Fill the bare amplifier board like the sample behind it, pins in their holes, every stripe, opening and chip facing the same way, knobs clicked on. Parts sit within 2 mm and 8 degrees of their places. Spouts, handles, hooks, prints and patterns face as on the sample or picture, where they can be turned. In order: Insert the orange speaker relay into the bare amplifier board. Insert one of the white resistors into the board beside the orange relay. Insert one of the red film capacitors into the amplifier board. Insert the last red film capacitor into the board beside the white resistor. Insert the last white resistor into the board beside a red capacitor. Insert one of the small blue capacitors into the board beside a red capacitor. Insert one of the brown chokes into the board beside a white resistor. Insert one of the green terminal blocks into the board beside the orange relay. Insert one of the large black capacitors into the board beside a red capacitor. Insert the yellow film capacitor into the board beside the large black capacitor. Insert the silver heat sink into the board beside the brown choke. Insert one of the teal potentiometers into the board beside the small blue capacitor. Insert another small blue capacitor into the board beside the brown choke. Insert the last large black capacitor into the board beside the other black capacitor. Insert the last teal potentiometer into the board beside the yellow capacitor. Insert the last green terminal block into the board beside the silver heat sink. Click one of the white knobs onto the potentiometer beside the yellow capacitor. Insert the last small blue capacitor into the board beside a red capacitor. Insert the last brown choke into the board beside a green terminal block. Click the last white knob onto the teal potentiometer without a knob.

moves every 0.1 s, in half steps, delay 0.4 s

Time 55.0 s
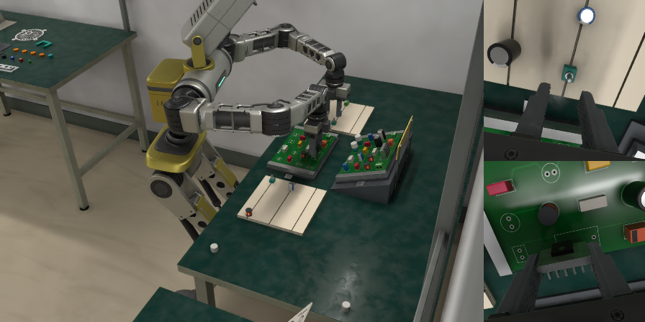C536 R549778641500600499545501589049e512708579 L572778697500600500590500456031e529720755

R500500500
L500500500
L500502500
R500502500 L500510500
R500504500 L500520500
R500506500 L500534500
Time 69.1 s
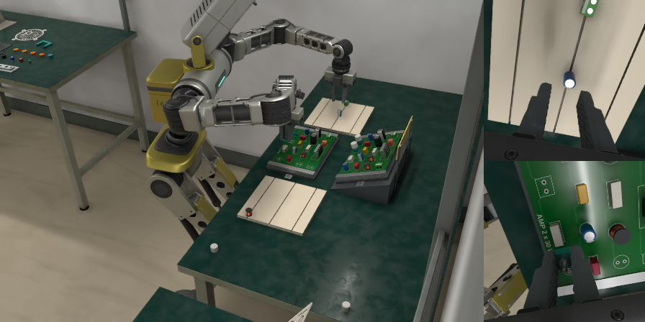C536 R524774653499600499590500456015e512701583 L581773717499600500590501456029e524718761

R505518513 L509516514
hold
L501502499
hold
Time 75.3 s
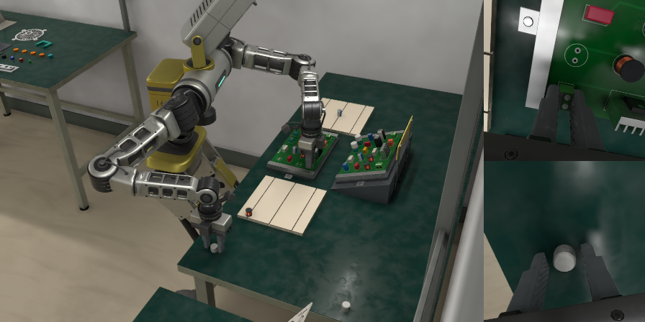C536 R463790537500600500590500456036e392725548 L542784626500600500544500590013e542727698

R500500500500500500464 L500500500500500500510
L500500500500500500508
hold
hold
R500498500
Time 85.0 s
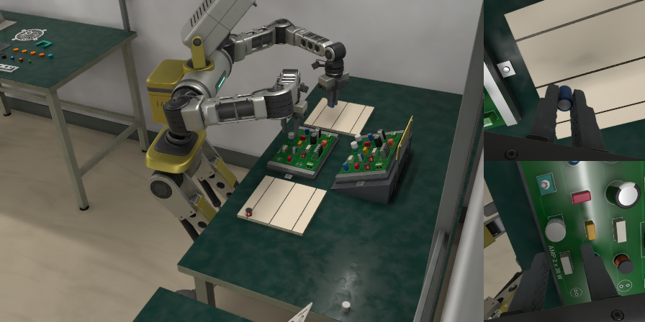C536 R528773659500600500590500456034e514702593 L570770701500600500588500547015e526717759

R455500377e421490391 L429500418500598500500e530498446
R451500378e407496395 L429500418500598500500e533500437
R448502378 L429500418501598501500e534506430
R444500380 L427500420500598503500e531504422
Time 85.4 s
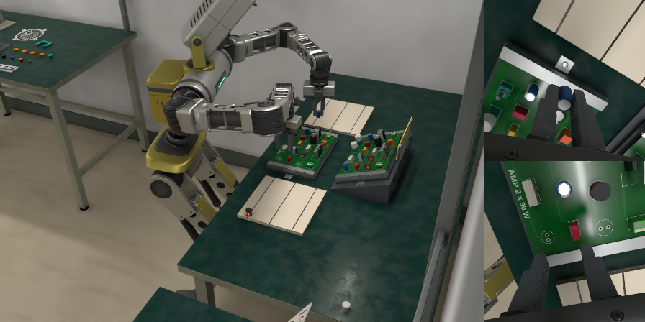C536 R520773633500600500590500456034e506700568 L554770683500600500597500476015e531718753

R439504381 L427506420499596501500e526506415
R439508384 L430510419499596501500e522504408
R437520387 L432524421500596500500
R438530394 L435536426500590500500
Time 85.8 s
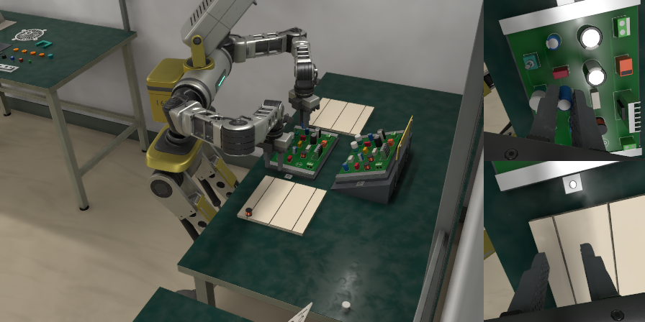C536 R509773607500600500590500456034e486699545 L539770665500600501555500416015e538718739

R449538418 L448546442499570501500
R462538441499500501500 L467546460497548500500
R481524468 L483532481497526500500
R494510489
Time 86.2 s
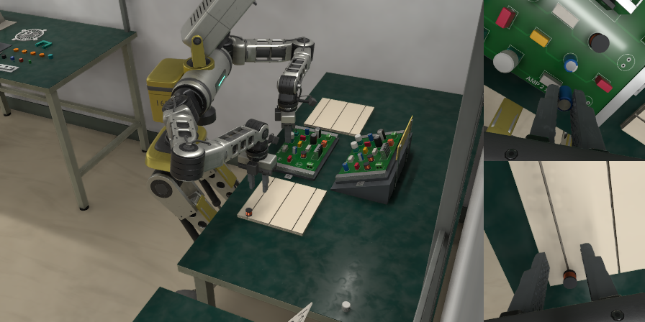C536 R498775585500600501590500456034e453705530 L525772650500600501494501400015e543720719

L500502500
hold
hold
R501506499 L500502500
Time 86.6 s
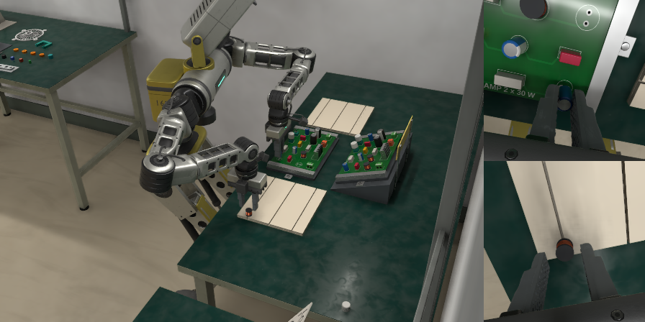C536 R489782572500600501590500456034e433712529 L517781640500600500456500410015e543725708

R501512499 L500506500
R500522497 L500508500
R500528497 L500508500
R500522500 L500508500
R500510500 L500508500
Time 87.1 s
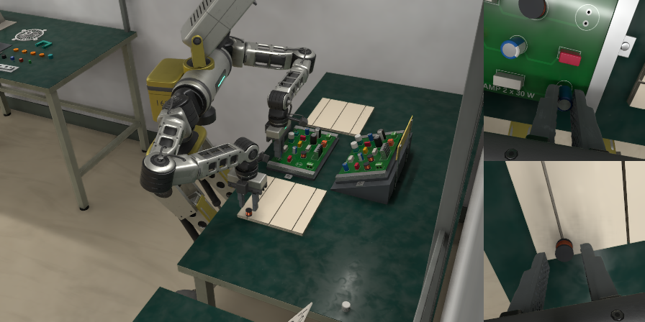C536 R489782572500600500590500456034e433712529 L517782640500600500456500410015e543725708

R500502500
L500502500
hold
hold
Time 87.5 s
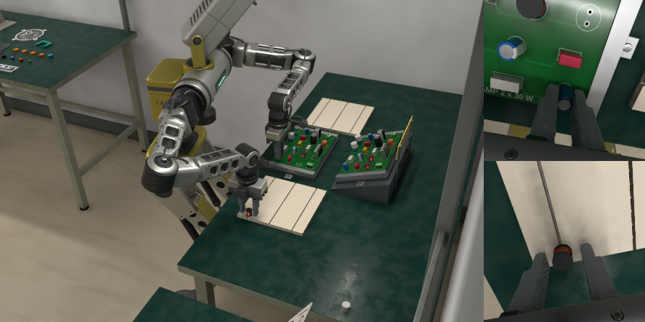C536 R489787571500600500590500455034e434713529 L517783640500600500456500410015e543726708

R500500500500500500466 L500500500501500501510
L500500500501500501508
hold
hold
hold
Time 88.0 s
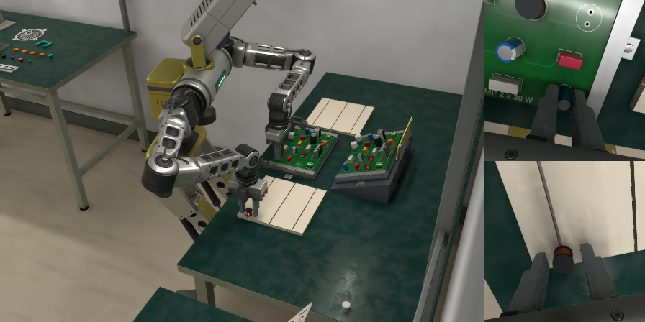C536 R489788572500600500590500455034e434713529 L517784640500600500456500410015e543726708

hold
hold
hold
R500496500 L500494500
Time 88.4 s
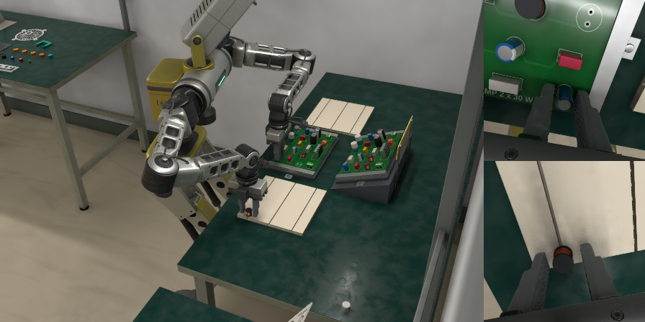C536 R489788572500600500590500455021e434713529 L517784640499600501456500410023e543726708

R500488500 L500486500
R503472503500498500500 L501466501
R506450506500496500500 L501440501
R513442518500486500500 L506424511500498500500
R525446535500474500500 L515420528500494500500
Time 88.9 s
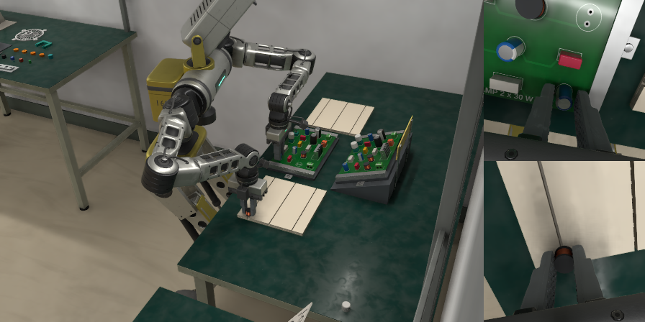C536 R489787572500600500590500455018e434713529 L517784640499600500456500410023e543726708

R538460550500462500500 L531432552500490500540
R545480560500456500500 L547454575500488500540
R548494565500452500500 L556474592500486500540
R550500567500450500500e609472524 L557490599501484499540e477490614
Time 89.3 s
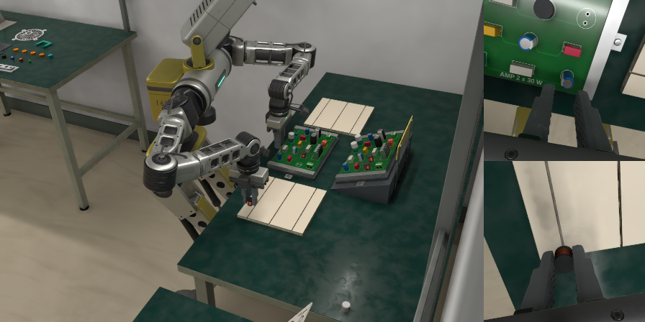C536 R491778573500600500592500460018e435711529 L517772641499600500457500410023e544720708

R550500567500450500500e604472533 L559498601501484499540e464494613
R551500565500450500500e596480536 L559500601500484500516e456498607
R551500565503450500500e589488546 L559500601501484501500
R548500565503450500500 L559502601501484501500
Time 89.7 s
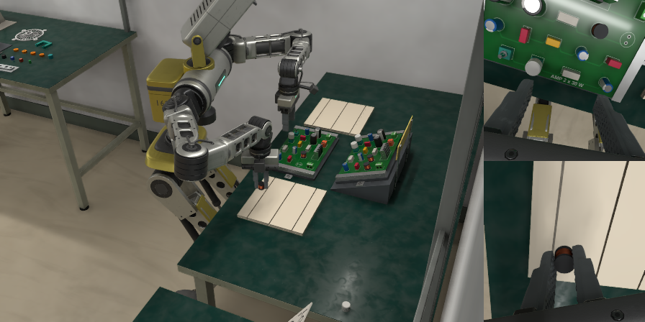C536 R500773586500600500600500490018e455705530 L526761656500600500465500406064e542715726

R548500565501450499500 L560502602501484499500
R550500567500450500500 L560500602501484499500
R551502565500450500500 L559500601500484500500
R550504564500450500500 L560500599500482500500
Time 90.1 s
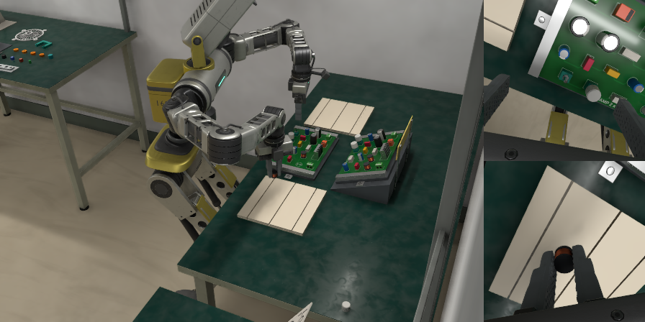C536 R512773602499600500594501533018e477701539 L541761681499600500478500402110e533714750

R547512564501450499500 L559500601501482499500e457490539
R548524563501452499500 L559500601501484499500
R542534554501458499500 L556500595501486499500
R531538540500468500500 L550500584500486500500
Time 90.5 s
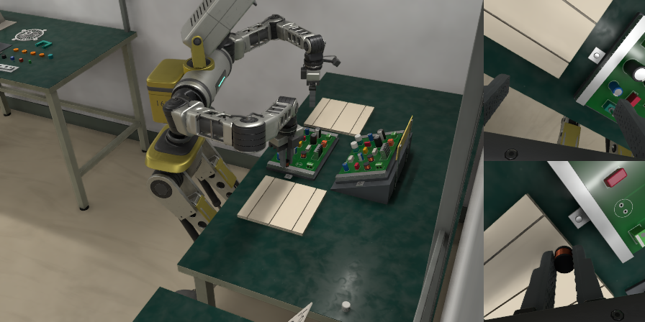C536 R523773616499600500575501566018e493701551 L553761703499600500490500400110e521715765

R519530524500482500500 L537500563500490500500
R507516510 L522500535501494499500
R501504501501498499500 L509500514
L502498504
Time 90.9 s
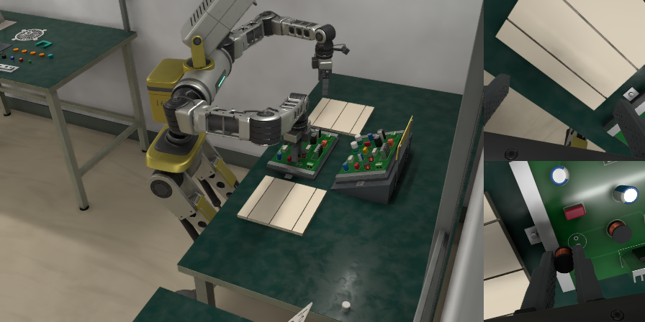C536 R531778628499600500552500585018e504705564 L564761722500600500501500400110e513714772

hold
hold
hold
R497504500
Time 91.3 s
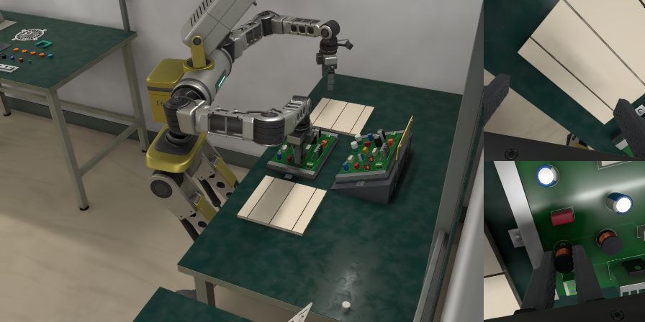C536 R534782631500600500544500590018e506707567 L570761731500600500506500400110e511714773

R497506500
R499508501
R500508500
R500508500
R500510500
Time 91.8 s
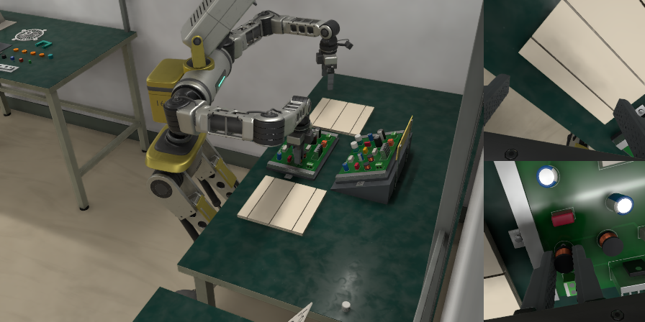C536 R533782631500600500545500589018e506707567 L570761731500600500506500400110e511714773

hold
hold
R501504499499492501500
R501498499500486500500e502494504
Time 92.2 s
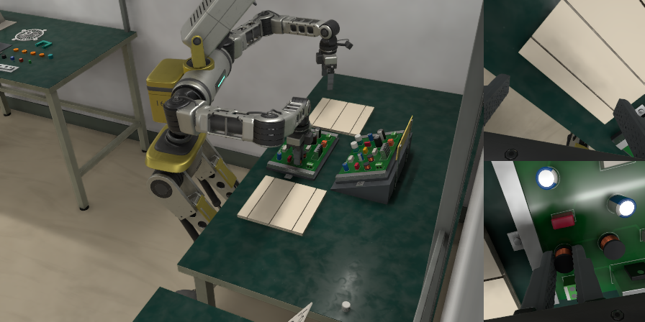C536 R533783631500600500545500589018e506708567 L570761731500600500506500400110e511714773

R501500499500490500500
R500502500500496500500 L500500500
R500506500
R500506500
R500504500
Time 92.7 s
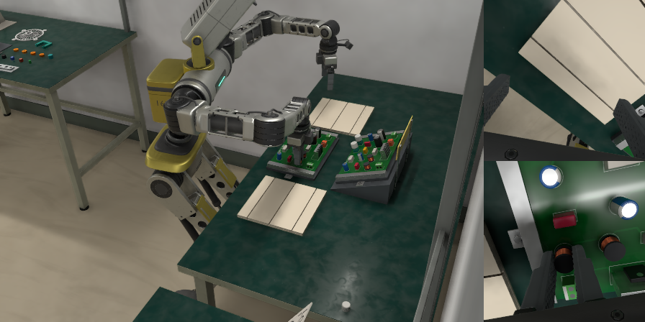C536 R533783631500600500540500592018e507708568 L570761731500600500506500400110e511714773

R500502500
hold
hold
R500500500500500500510
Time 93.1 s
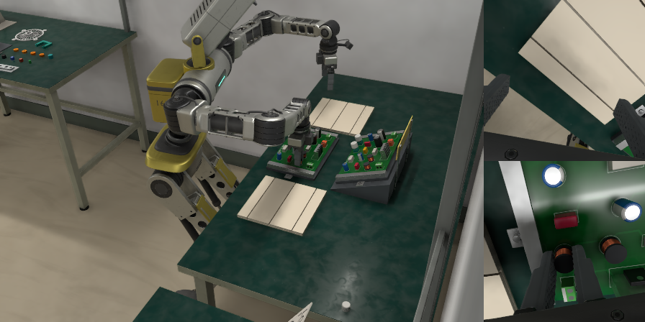C536 R533784631499600500538500592018e507708568 L570761731500600500506500400110e511714773

R500500500500500500509
hold
hold
R500498500
R500494500
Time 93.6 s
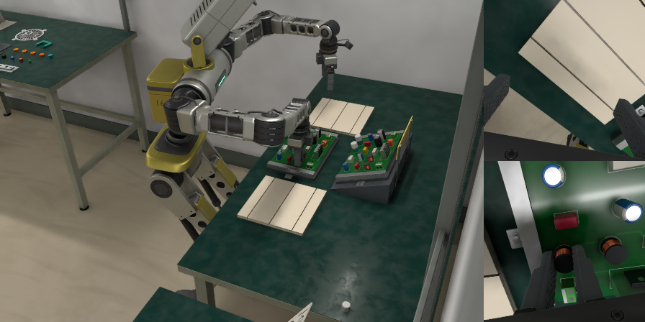C536 R533784631500600500538500592027e507708568 L570761731500600500506500400110e511714773

R500484500
R501468499
R500456494
R501456476499502499500
R505462452496506499508
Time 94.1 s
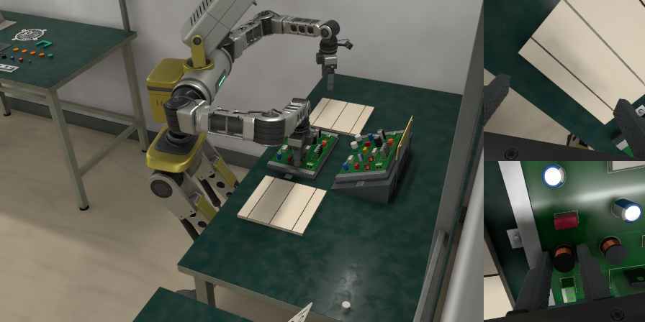C536 R533784631500600500538500592027e507708568 L570761731500600500506500400110e511714773

R510476418493510496500
R512492389491512495500
R514500375491514492500e441492432
R514500370491514492500e436492436
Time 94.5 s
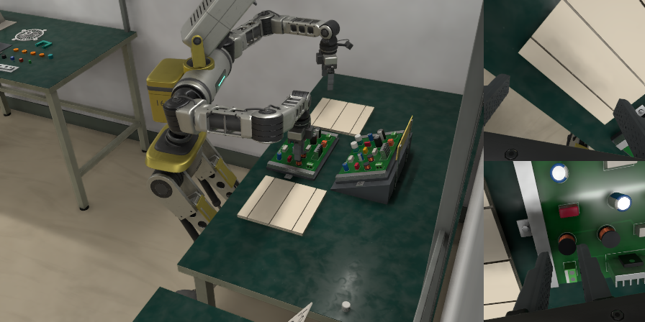C536 R533776629500600499539501592027e505704565 L570761731500600500506500400110e511714773

R514500370489514492500e438494446
R514500370489514492500
R514500370490516490500
R515500368490516490500
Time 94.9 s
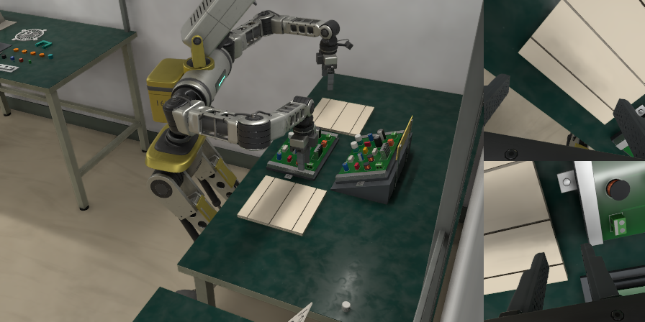C536 R536773607504600494547504588035e495701552 L570761731500600500506500400110e511714773

R514502370491514492500
R514500370491514492500
R514500370490514490500e460502481
R514500370490514490500
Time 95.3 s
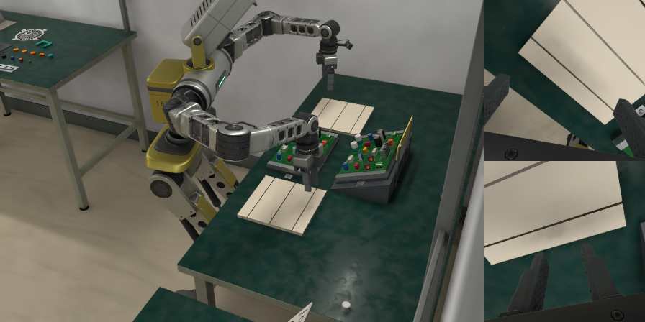C536 R539773579510599486557506582035e481701541 L570761731500600500506500400110e511714773

R514498370491514489500
R514500370491514489500
R516500371491514489500
R516502371491514489500
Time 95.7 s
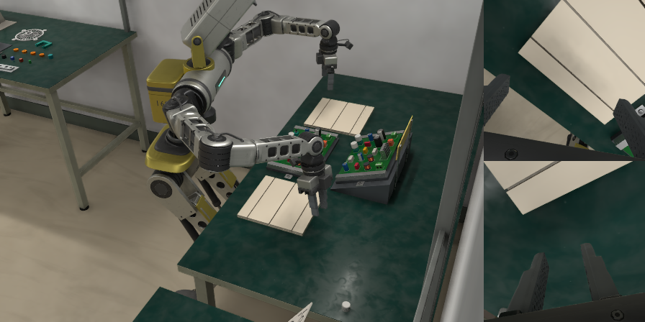C536 R542773550514597478565507575035e470703535 L570761731500600500506500400110e511714773

R514504370493512487500
R516510371493512487500
R516522374491514486500
R516536382493512487500
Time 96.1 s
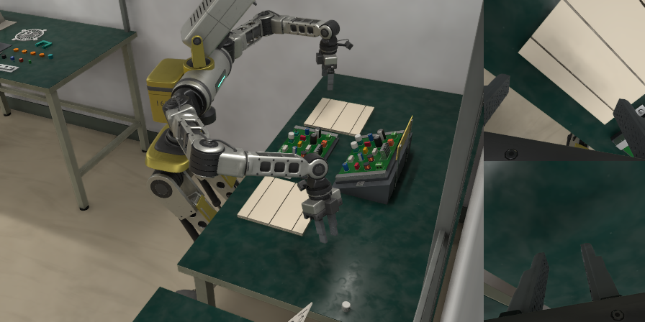C536 R545773525518594472573506568035e465705533 L570761731500600500506500400110e511714773

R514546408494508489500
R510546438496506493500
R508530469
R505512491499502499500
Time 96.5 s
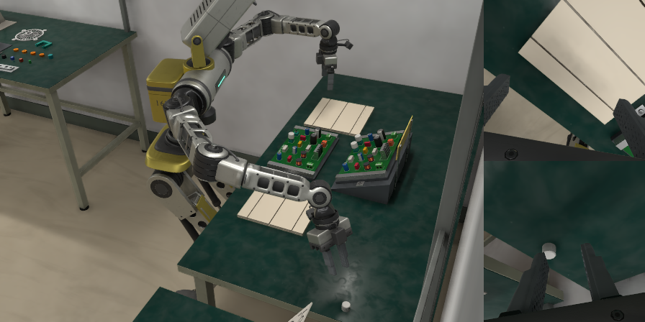C536 R548774497523591465579503561035e468710534 L570761731500600500506500400110e511714773

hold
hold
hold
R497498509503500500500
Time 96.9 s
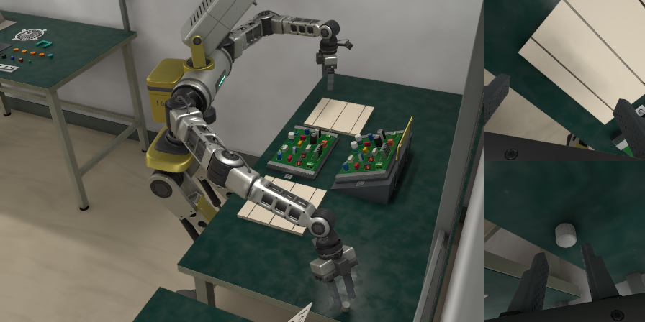C536 R550784478526588460583501555035e477718538 L570761731500600500506500400110e511714773

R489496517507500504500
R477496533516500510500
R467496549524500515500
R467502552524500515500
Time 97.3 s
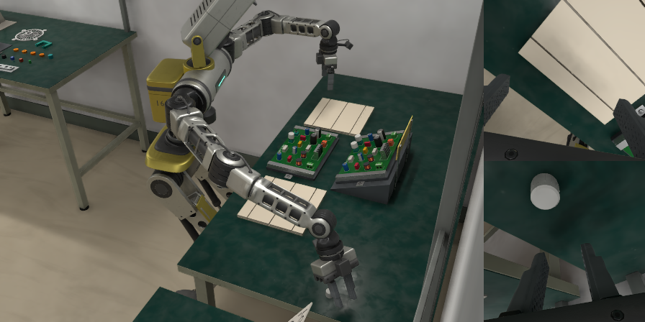C536 R550784478526588459584500555035e477718538 L570761731500600500506500400110e511714773

R471510544520500514500
R484510526511500508500
R495504509
R499502501501500501500
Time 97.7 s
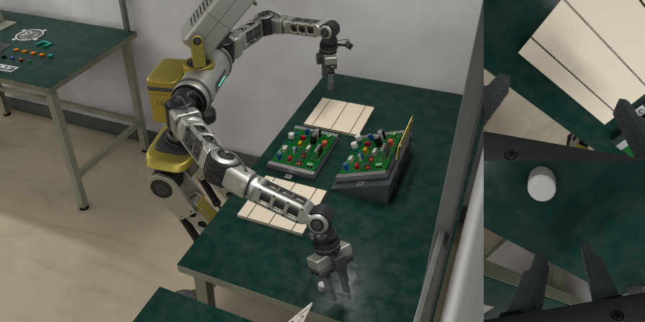C536 R546783485520593469584500555035e473716536 L570761731500600500506500400110e511714773

hold
hold
R497496503e497490497
R496494507
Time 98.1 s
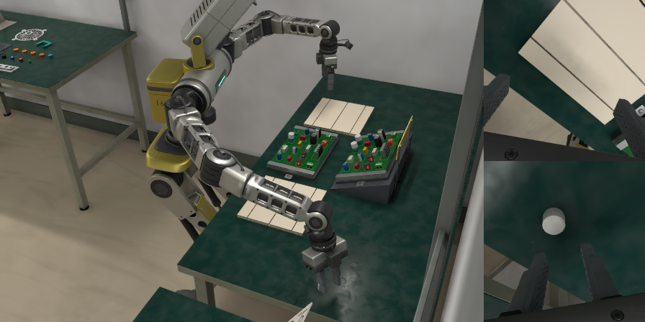C536 R542785491514596478584500555035e472715535 L570761731500600500506500400110e511714773

R489492514
R481494523
R481502523
R485508519
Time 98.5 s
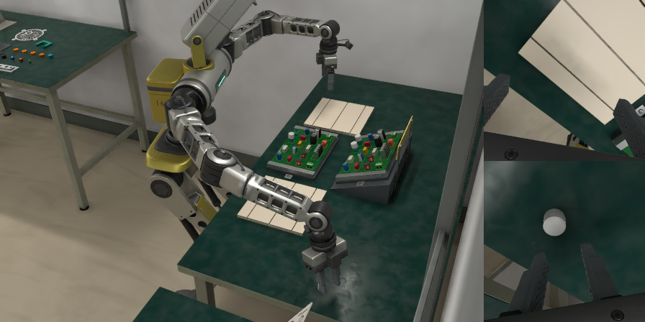C536 R542785491514597479584500555035e472714535 L570761731500600500506500400110e511714773

R492508511
hold
hold
hold
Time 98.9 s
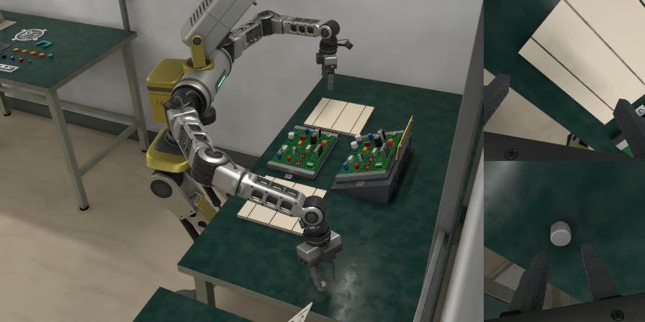C536 R538784495514597478584500555035e466712533 L570761731500600500506500400110e511714773

R501508501
R501514501
R500524500
R500528500
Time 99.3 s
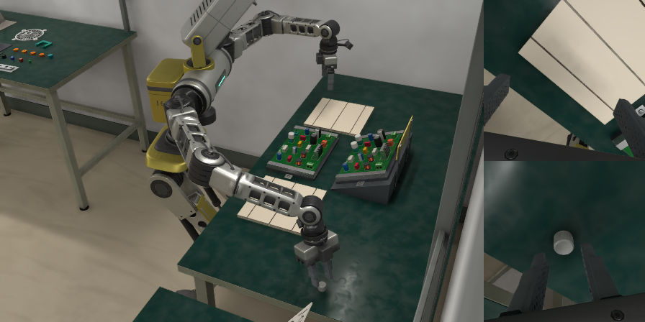C536 R537785497514597478584500555035e464712532 L570761731500600500506500400110e511714773

R500522500
R500512500
hold
hold
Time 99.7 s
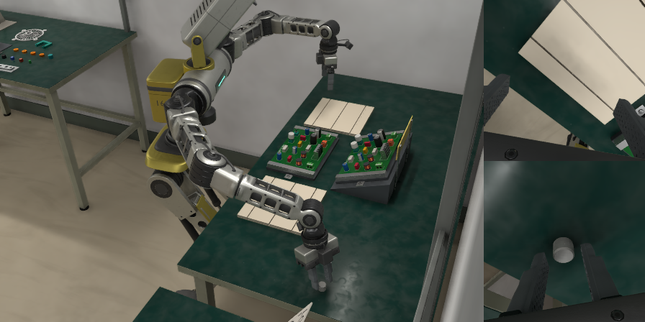C536 R537789497514597478584500555035e465713532 L570761731500600500506500400110e511714773

hold
R500500500500498500465
hold
hold
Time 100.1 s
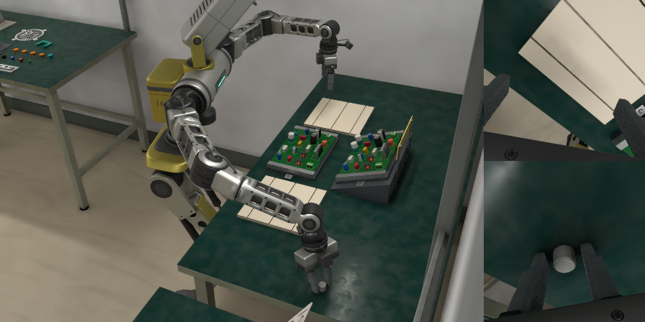C536 R537791497514597478584500555035e466715533 L570761731500600500506500400110e511714773

hold
R500494500
R500484500
R499464504
R500442511500498500500
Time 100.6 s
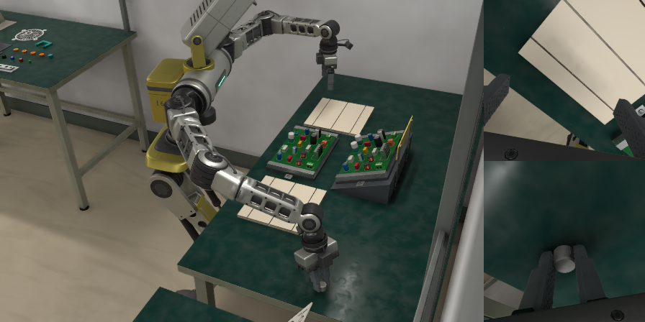C536 R537791497514597479583500556021e466715533 L570761731500600500506500400110e511714773

R501426534501494501500
R499424565501488501500
R499438593501482501500
R500462613502476504500e480478498
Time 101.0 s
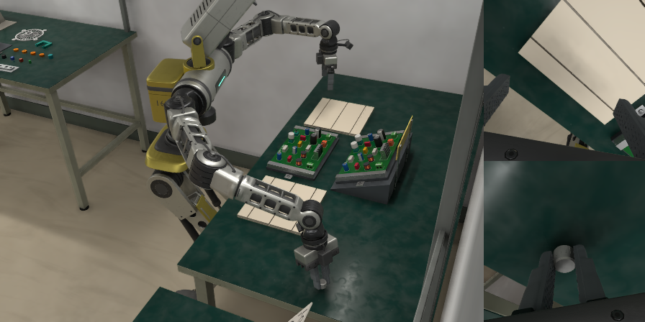C536 R537787497514597478583500556021e464713532 L570761731500600500506500400110e511714773

R500484622502474504500
R499496626503474503500
R497500627504474504500
R500500627503474503500
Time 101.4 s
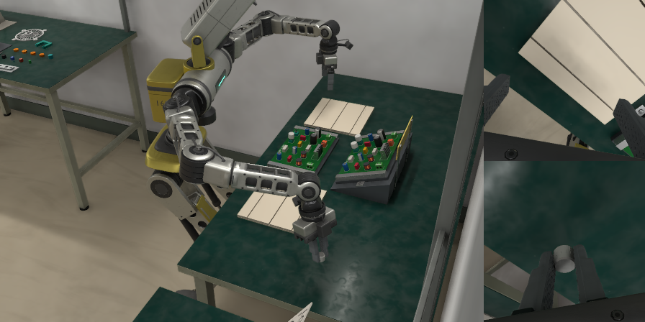C536 R537772510516597480578500563021e458708531 L570761731500600500506500400110e511714773

R500502627503474503500e528488508
R500502627503472503500e538486512
R499500626503474500500e547488517
R499502626503474500500e554492521
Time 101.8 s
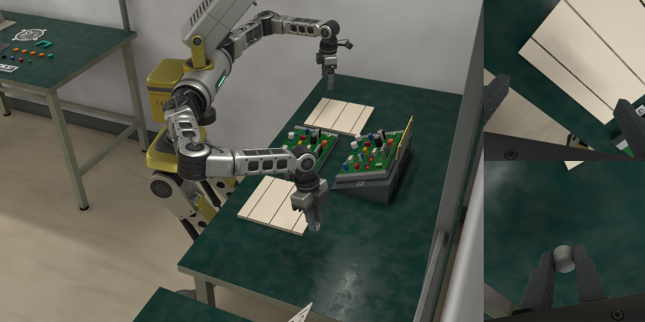C536 R537770533517597484566501575021e458706531 L570761731500600500506500400110e511714773

R500500624503474500500e561486528
R500500624501474501500e569486535
R499500626501474501500
R500500627503472500500
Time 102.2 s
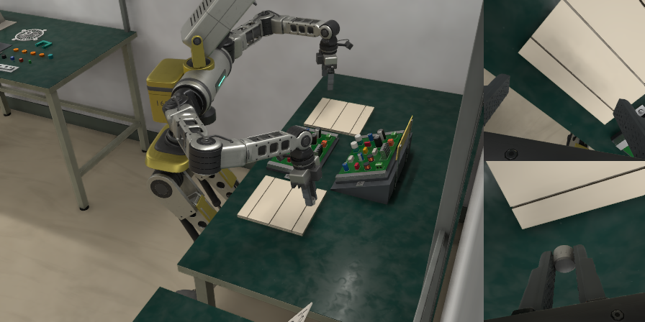C536 R537770564518598489548501588021e466703533 L570761731500600500506500400110e511714773

R499500626501472499500
R500500624501474499500
R500500624501474499500e572492575
R500500624501474499500
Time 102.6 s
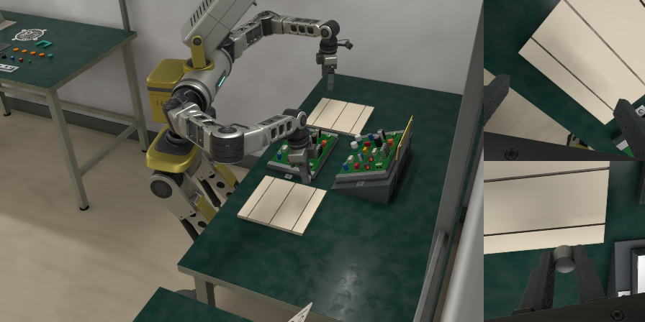C536 R536770592519598493530501595021e481701541 L570761731500600500506500400110e511714773

R499500626501474499500
R499500626503474497500
R500502624501474496500
R500502624501474496500
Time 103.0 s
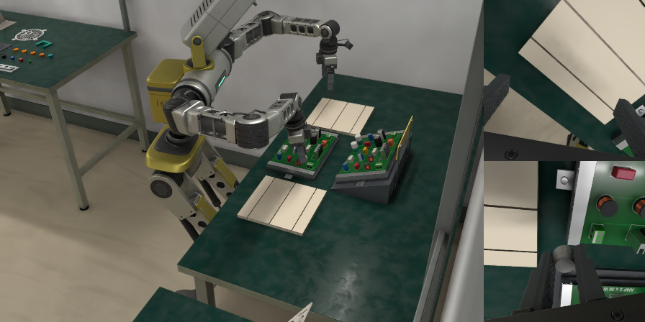C536 R536770619521598498510500599021e497699556 L570761731500600500506500400110e511714773

R498508623500474497500
R498516620500474497500
R499524605501478496500
R500526578501484496500
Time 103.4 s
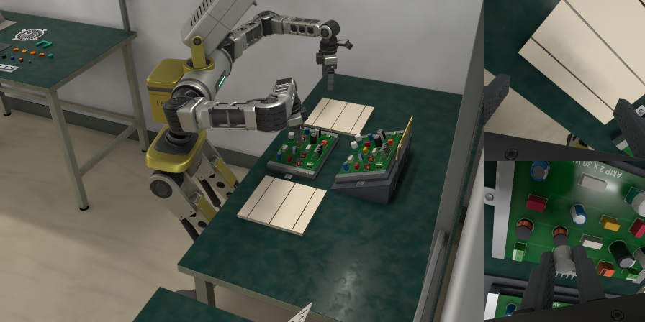C536 R536770646523597503490500600021e509700576 L570761731500600500506500400110e511714773

R501520545501490499500
R502512518
hold
hold
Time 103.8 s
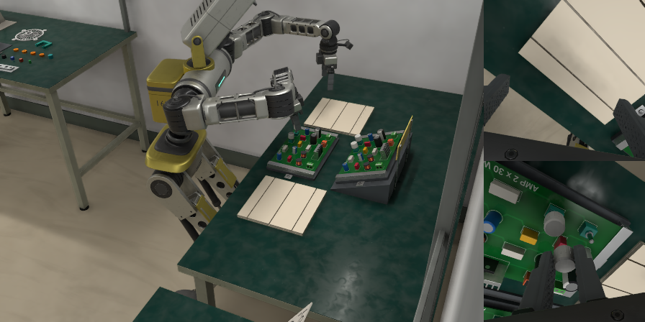C536 R535773672524597507472500596021e515704598 L570761731500600500506500400110e511714773

hold
hold
R500502500
R500506500
